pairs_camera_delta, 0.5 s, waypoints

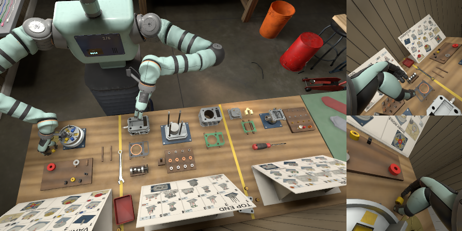R -625 181 936, -5 44 90, -59 71 -38, 15, tips 13 20 105, 13 58 106, 5 36 62. L -150 -16 767, -30 41 86, 3 -90 44, 30, tips 13 -18 105, 18 -61 105, 4 -60 105. Base. Camera 965, 5 -44 -89

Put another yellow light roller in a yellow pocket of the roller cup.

R: position x=+0 y=+0 z=+0 grip=-15 thumb thumb_x=-1 thumb_y=+10 thumb_z=+0 index index_x=+0 index_y=-13 index_z=+0 | L: position x=+0 y=+0 z=+0 rotation rx=-0.1 ry=+0.2 rz=-0.1 grip=+1 thumb thumb_x=+0 thumb_y=+0 thumb_z=+0 index index_x=+0 index_y=+0 index_z=+0 middle middle_x=+0 middle_y=-1 middle_z=+0 | base forward=+0 left=+1 turn_left=+0.0
